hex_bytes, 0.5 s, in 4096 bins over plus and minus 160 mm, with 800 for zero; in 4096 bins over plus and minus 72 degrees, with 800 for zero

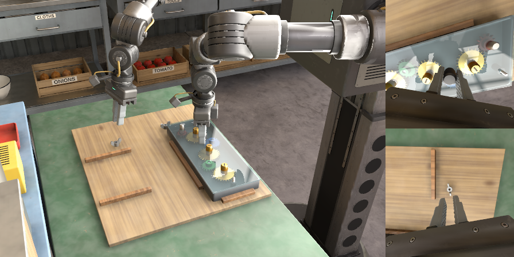R -232 687 1079, -16 98 -13, -62 0 78, 16. L 31 729 1045, 0 100 0, 9 0 100, 25. Base. Camera 791, 0 56 83, 100 0 0

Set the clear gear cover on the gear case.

800800800800800800DB58038018057FE7FD801975800800800
